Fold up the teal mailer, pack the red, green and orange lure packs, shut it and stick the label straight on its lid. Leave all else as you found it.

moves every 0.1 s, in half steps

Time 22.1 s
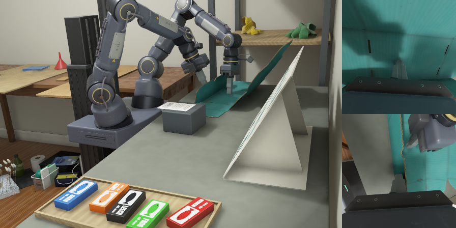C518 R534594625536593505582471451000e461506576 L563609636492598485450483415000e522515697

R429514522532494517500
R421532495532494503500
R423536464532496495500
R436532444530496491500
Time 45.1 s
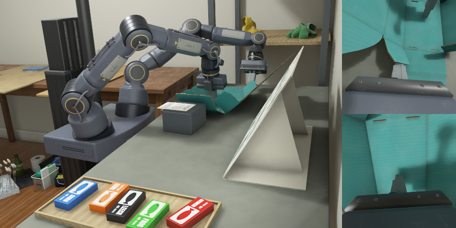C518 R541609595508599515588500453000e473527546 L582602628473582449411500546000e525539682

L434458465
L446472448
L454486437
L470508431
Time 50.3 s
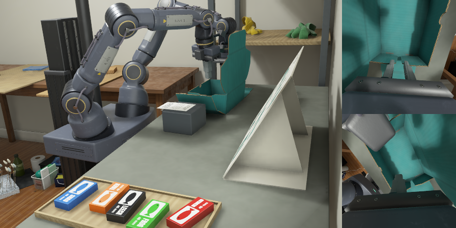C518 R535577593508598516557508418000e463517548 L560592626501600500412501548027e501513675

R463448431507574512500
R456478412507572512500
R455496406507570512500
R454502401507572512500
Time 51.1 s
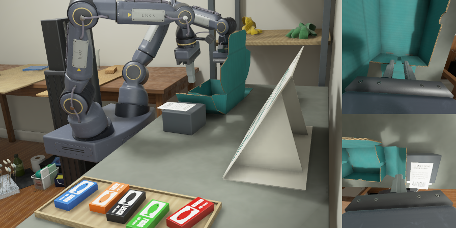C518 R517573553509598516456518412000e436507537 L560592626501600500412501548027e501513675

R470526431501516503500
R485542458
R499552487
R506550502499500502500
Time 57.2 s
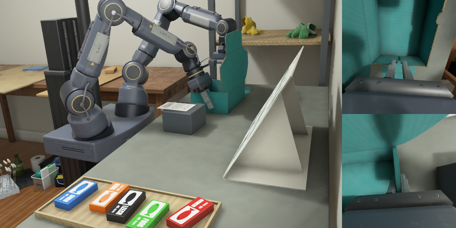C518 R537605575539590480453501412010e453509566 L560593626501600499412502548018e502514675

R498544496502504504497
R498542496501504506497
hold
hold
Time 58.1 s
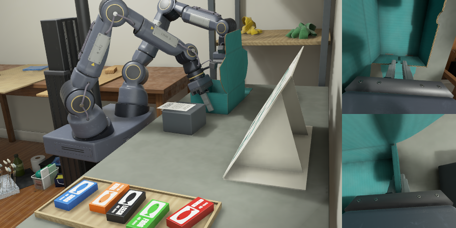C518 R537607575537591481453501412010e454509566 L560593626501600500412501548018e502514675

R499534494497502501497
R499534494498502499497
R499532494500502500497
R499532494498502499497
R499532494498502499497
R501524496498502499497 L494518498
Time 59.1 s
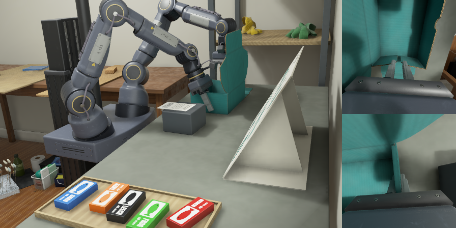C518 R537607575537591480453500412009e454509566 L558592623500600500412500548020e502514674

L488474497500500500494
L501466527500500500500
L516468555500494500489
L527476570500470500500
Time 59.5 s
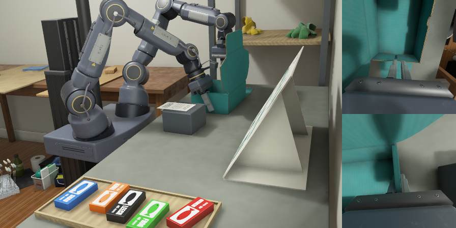C518 R537607575537591480452500412009e454509566 L559586628500600500412500547009e499512676

L532486570500444500500
R497502498500502500500 L535496570500426500500
L536506568500422500491
L538516565500424500500
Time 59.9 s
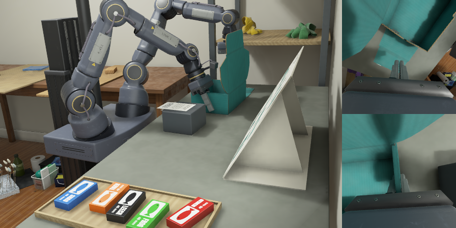C518 R537607575537591480452501412009e454509566 L567585644500600499400500499000e498512678

L538524562500422500500
L538530562502422501500
L537532559500424500500
R498502499 L536538554500424500500
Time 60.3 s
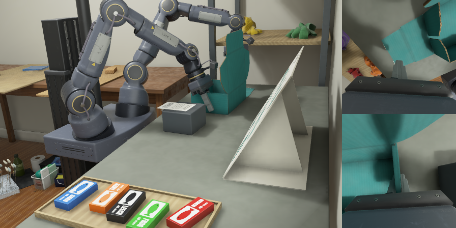C518 R537607574537591480452501413009e454509566 L575591657499600499417499444000e502515678

L532544549500426500500
L522548532500440500500
L508548517500456500500
L501542506501474498500e515514506
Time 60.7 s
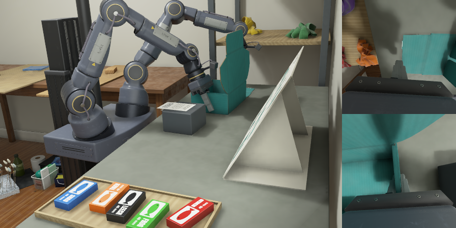C518 R537607574537591480452500413009e454509566 L580602665499600498450498413000e507519678

L499534502
L498524499
L498514499
L498512499
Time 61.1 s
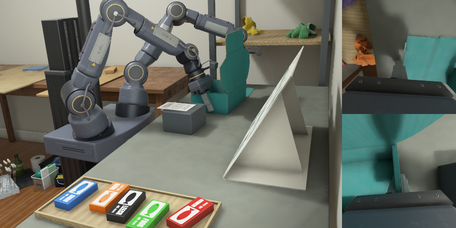C518 R537607574537591480452500412009e454509566 L581607665500600499454499411000e509520679

L498514499
L497512498
L498508499
L498504499
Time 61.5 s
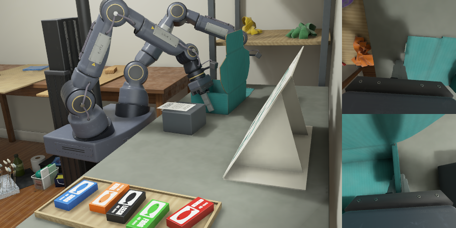C518 R537607574537591480452501412009e454509566 L581610665500600499454499411000e510521679

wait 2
L502502494500502500500
L506498487
L504498483
L496498488500502500500
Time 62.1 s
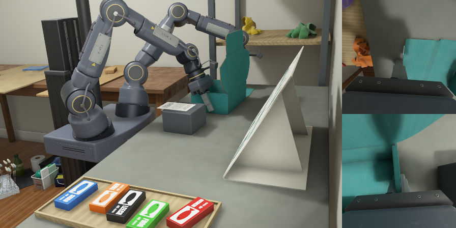C518 R537607574537591480452500412009e454509566 L582610663500600499453499412000e511521678

L494492491
L496486492
L494470491
L492458487
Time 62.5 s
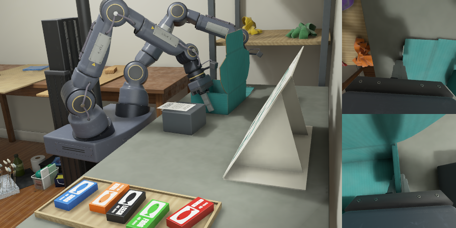C518 R537607574537591480452500412009e454509566 L581607663500600500453500412000e510520678

L487448479
L483444472
L477448463
L474456456
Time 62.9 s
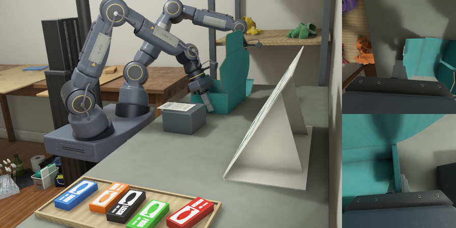C518 R537607574536591480452500413009e454509566 L579596658500600500453500412000e505517677

L474468453
L477478460
L495500494
L516520533
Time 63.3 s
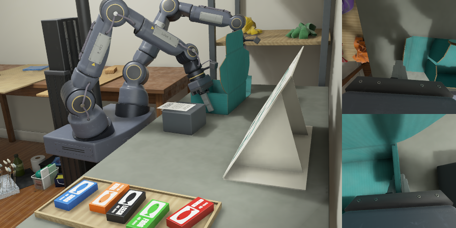C518 R537607574537591480452500413009e454509566 L576591653500600500452500412000e503515676

L527536552
L527542550496500502500
L517542536488500507500
L508538517483500508500
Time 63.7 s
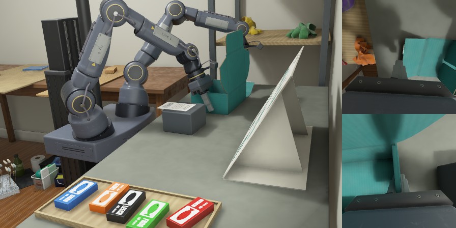C518 R537607574537591480452500413009e454509566 L581600662497600495452495412000e509520678

L503524507487500505500
L499508502
hold
hold
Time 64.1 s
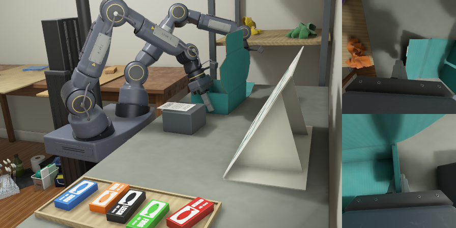C518 R537607574537591480452500413009e454509566 L582604663495599489453488413000e511522680

hold
L486494478480500511514
L474486456461500522534
L472466449464500521500
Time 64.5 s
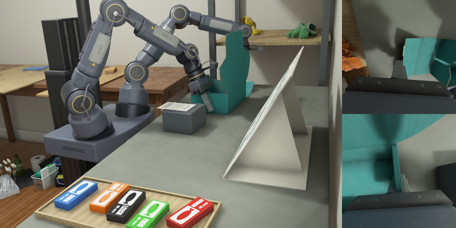C518 R537607574536591480452500412009e454509566 L579601659486595473455470416000e512524682

L469450440472502517540
L467448441474500514540
L468450447473500515540
L467466446472500517540
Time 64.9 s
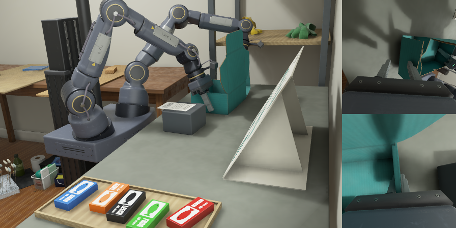C518 R537607574537591480452500412009e454509566 L573591647475586455459449425055e511524683

L470484448473500515532
L479496464480500511500
L490500483491500503500
L495500494497500501500
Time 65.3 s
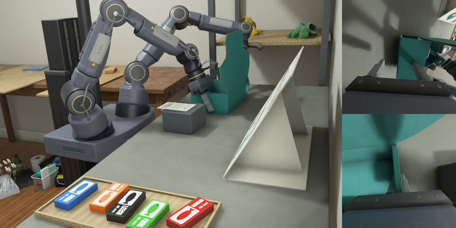C518 R537607574536591480452500412009e454509566 L570590641470578445463437431079e512525684

hold
hold
hold
L485508475497500501500
L473512450493500503493
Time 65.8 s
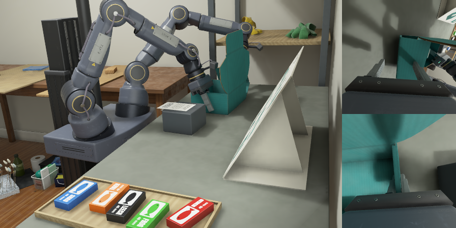C518 R537607574536591480452500412009e454509566 L569591639470577444463436432079e512525684

L468508444
L474500453500500500483
L475492459504500498500
L477484460508500496479
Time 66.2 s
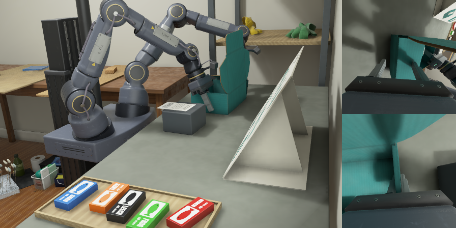C518 R537607574536591480452500413009e454509566 L563591628469576443464435433066e509522682

L477484460511500495500
L479488464512500493500
L485494475513500492500
L492502490515500493500
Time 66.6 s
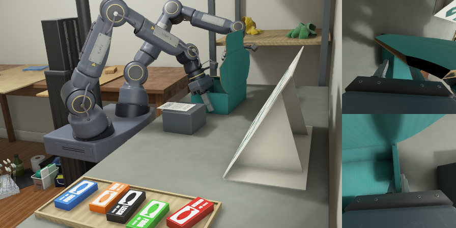C518 R537607574536591480452500413009e454509566 L559589621473582450461443428059e506518679

L495516494521500490500
L496526495527500482496
L503534495527498465500
L511538495525496449488
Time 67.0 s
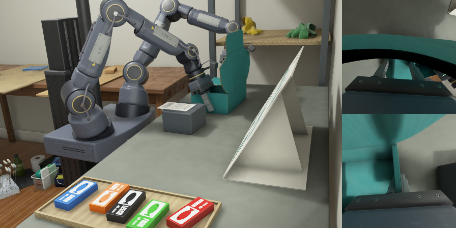C518 R537607574536591480452500413009e454509566 L559593620482591463456459420058e502514676

L517534497527492439500
L518528495526490438490
L521514502513490449482
L519506504502494465490
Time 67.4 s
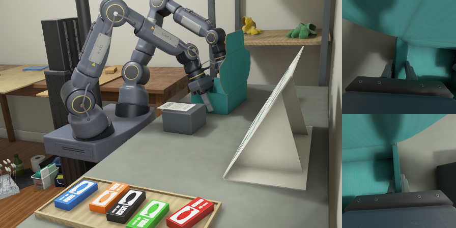C518 R537607574536591480451500413009e454509566 L564600620528594481452497412029e492508674

L516500509496496481490
L511498515497498491479
hold
L504502505
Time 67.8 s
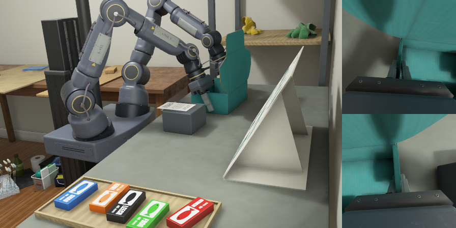C518 R537607574536591480451500413009e454510566 L566600622537591480452500412012e490507674

L503514502
L503528502
L502538501
L500546500
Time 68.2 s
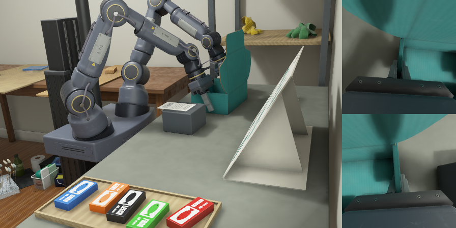C518 R537607574536591480451500413009e455510566 L566601622538590479452500412010e491507674

L499548502502496501497
L498546503503496502497
L496546502
L496544502
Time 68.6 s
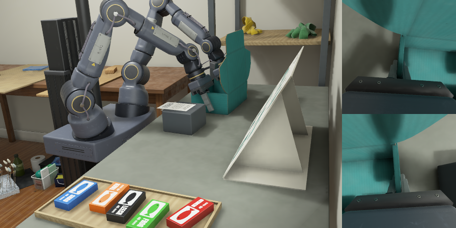C518 R537607574536591480451500413009e455510566 L566605622539590479451500413009e493508674

L496542502502496504497
L496540502502496504504
hold
hold
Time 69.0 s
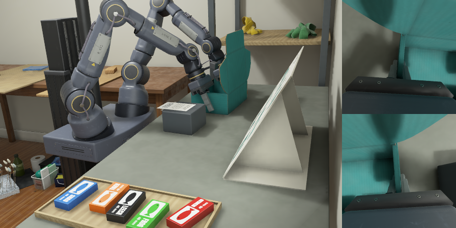C518 R537607574536591480451500413009e455510566 L566606622538590479452500412010e494509673

hold
hold
hold
L499518502
R498494499 L499498502
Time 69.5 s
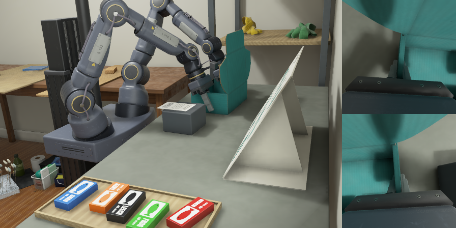C518 R537607574536591480451500413009e454510566 L566606622538590479452500412009e494509673

R498454499 L497454501
R496406495 L495406497
R486388478 L486388478
R476404454 L478404454
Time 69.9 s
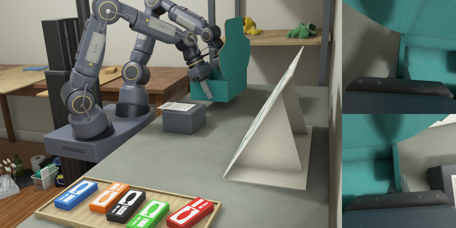C518 R536591572537591480451500413009e447506562 L565591620538590479452500412009e486506675

R466436426 L469436425
R458462406 L458462406
R456482405 L456482405e528502473
R462488418 L462488418
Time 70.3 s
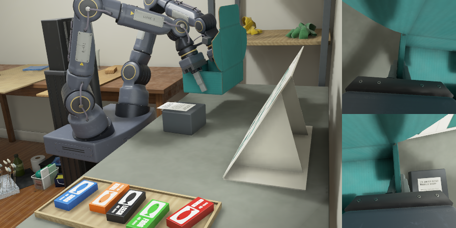C518 R529582554537591480452500413009e435502551 L558581602537591480452500412009e488505672

R472492445 L474494443
R482494466 L485498465
R490498486 L493498485
L498500496
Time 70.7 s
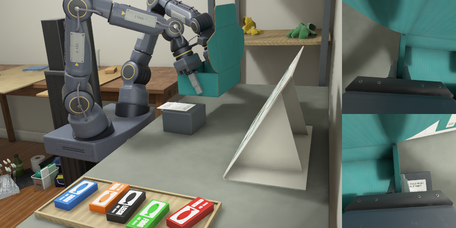C518 R525581546537591480452500413009e430502548 L554581594537591480452500412009e490506668

R497498501
hold
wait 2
B500498500
B499493501
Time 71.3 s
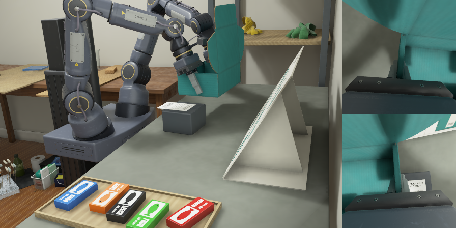C518 R525581545537591480451500413009e430502547 L554581593537591479452500412009e490506668

B497485504
B496477506
B495469508
B494462509
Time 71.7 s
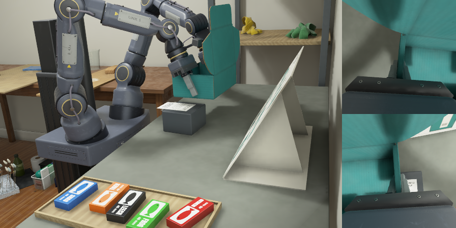C518 R520581540537591480453500412009e425502540 L549581588537591480454500411009e484506662

B492454511
B492448512
B491443514
B491440515
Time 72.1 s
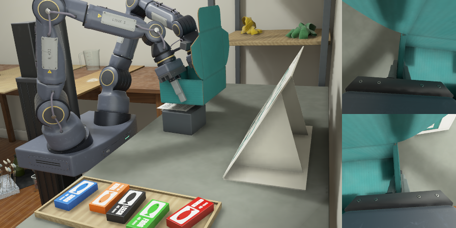C518 R509581523538591482457500410009e415502522 L535581572538591482457500409009e469506646

B490437515
B489434516
B489430517
B489430517
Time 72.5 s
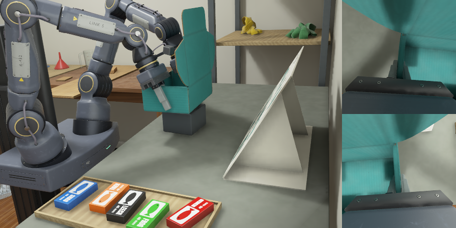C518 R496581503539591484461500408009e403502498 L520581554539591484462500408009e451506624

B489429517
B489431516
B489432516
B490435516
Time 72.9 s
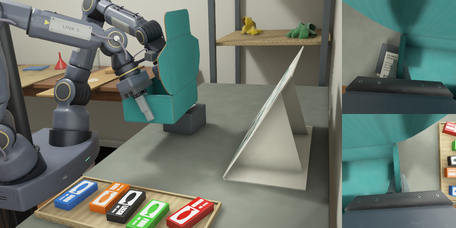C518 R484581482540591486466500406009e391502473 L505581534540591486467500406009e433506601

B491439515
B491444513
B492449512
B493455511
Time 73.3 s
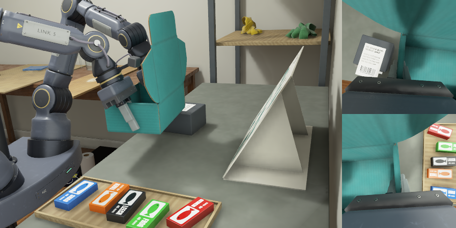C518 R476581465540591487469500405009e383502451 L495581518540591487470500405009e419506581

B494462509
B495470507
B496478506
B497485504
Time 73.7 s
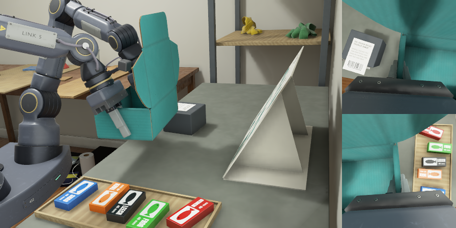C518 R472581457540591488471500404009e379502439 L490581510541591488472500404009e412506570

B499493502
hold
hold
hold
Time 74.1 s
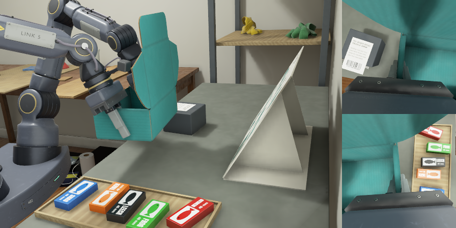C518 R472581456540591488472500404009e378502437 L489581509541591488472500404009e411506568

hold
R498538499500500500500 L498538499500500500500
R497578501 L498578499
R500592500 L500592500
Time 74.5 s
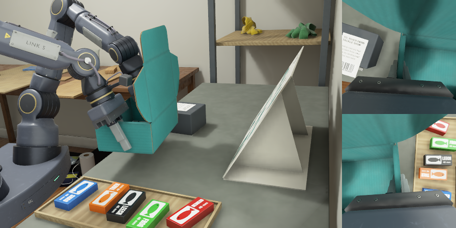C518 R472592456540591488471500404009e382503439 L489592509540591488472499404009e414507567

R497584501 L497584501
R496570499 L496570499
R497546501 L497546501
R497528501 L497528501
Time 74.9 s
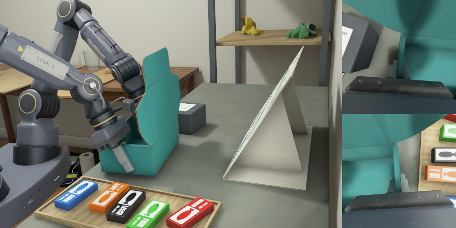C518 R472605456540591488472500404009e389504442 L489604509540591488472499404009e420509564

R497516501 L497516501
R497506501 L498506499
hold
hold
